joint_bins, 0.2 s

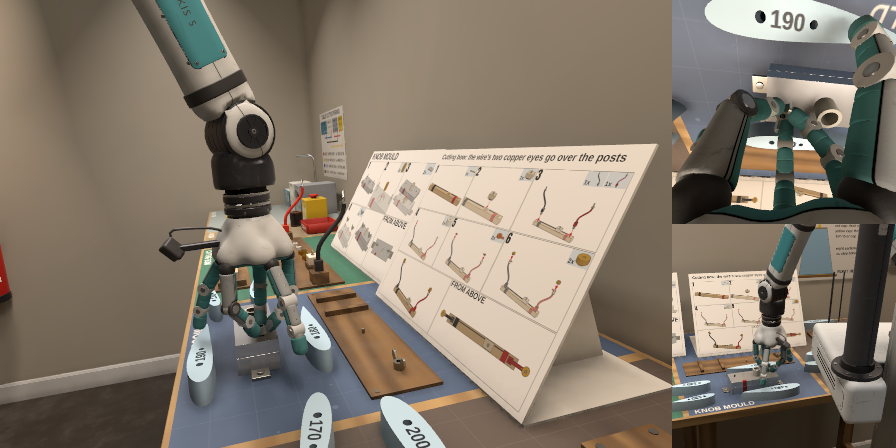R joints -34 45 110 0 25 -21, 461 270 59, 0 0 -100, 58 81 0, 8, tips 0 -13 145, 88 -29 145, 8 7 146, -6 10 145, -89 -29 145. Torso joints 832. Base. Camera 555 -287 284, 3 98 -17, 100 -4 -7

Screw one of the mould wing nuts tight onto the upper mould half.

128 128 128 129 128 147 0 128 120 132 128 128 128 133 129 130 126 136 133 128 128 128 128 128 128 128
